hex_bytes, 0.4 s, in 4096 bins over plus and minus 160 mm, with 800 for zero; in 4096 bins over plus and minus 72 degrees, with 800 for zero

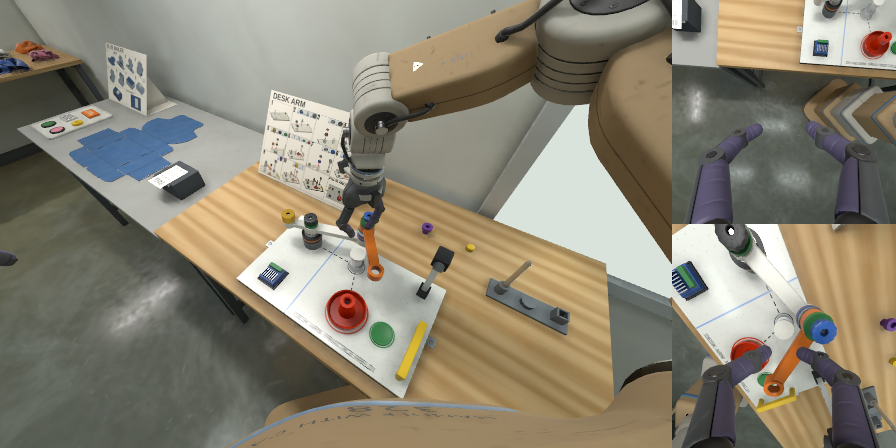R 56 430 363, 0 100 1, 87 -1 49, 28, tips 0 -23 146, 0 22 147. L -422 241 175, 14 95 27, 89 0 -45, 50, tips 0 34 146, 0 -33 147. Base. Head -13 49. Camera 1430, 0 75 66, 100 0 0

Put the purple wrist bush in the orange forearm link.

8067F97FF8067F4793E2F80085F8008007AD8008008008008008008009AC800800800800800800800800800800800
